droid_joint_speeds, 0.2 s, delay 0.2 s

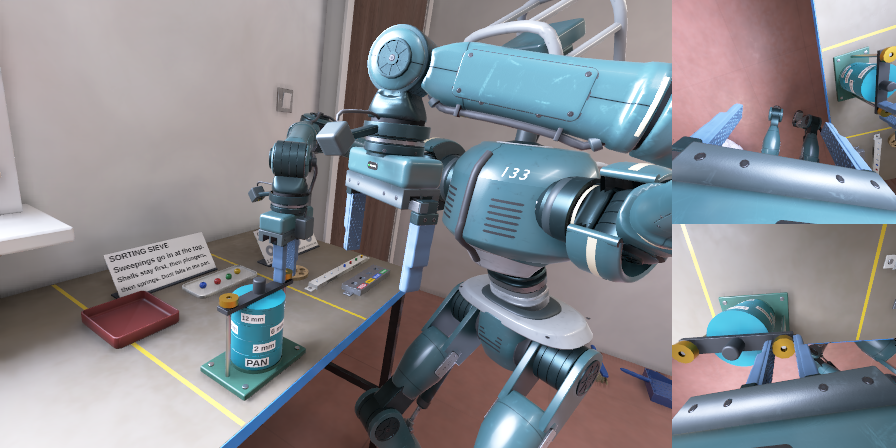R joints 105 29 -105 94 -77 83 114, 473 -107 159, -1 0 -100, -78 -63 1, 27. L joints 116 36 -95 94 -68 99 -121, 457 150 291, 0 0 -100, 0 -100 0, 110. Torso joints 308. Base. Camera 690 461 439, -46 -84 -28, -88 46 10

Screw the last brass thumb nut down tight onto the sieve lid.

[0.08, -0.02, -0.12, 0.00, 0.08, -0.08, 1.93, 0.80, 0.00, 0.00, 0.00, 0.00, 0.00, 0.00, 0.00, 0.00, 0.000, 0.000, 0.000, 0.00]
